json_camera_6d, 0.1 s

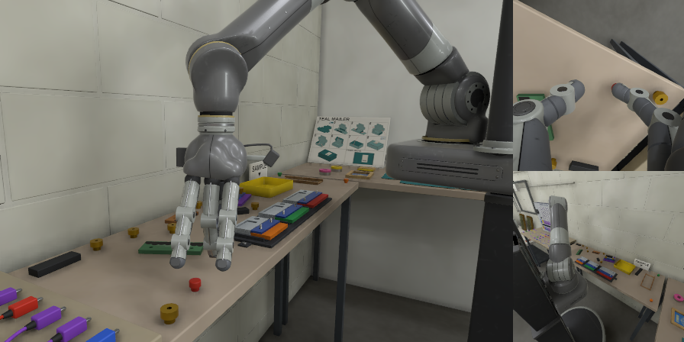R -67 113 581, -1 99 13, -6 13 -99, 35, tips 0 -30 176, 30 122 159, 0 28 178, -30 124 157. Base. Camera 1085, 1 -99 -17
{"arm": {"position": [-0.067, 0.113, 0.581], "rotation": [0.998, 0.022, -0.056, -0.058, 0.134, -0.989], "gripper": 0.035, "thumb": [0.000, -0.030, 0.176], "index": [0.030, 0.122, 0.159], "middle": [0.000, 0.028, 0.178], "ring": [-0.030, 0.124, 0.157]}, "base": [0.000, 0.000, 0.000]}

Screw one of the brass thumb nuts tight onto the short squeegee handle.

{"arm": {"position": [-0.085, 0.122, 0.539], "rotation": [0.950, -0.041, 0.309, 0.311, 0.130, -0.941], "gripper": 0.035, "thumb": [0.000, -0.030, 0.176], "index": [0.030, 0.126, 0.156], "middle": [0.000, 0.028, 0.178], "ring": [-0.030, 0.123, 0.157]}, "base": [0.000, 0.000, 0.000]}
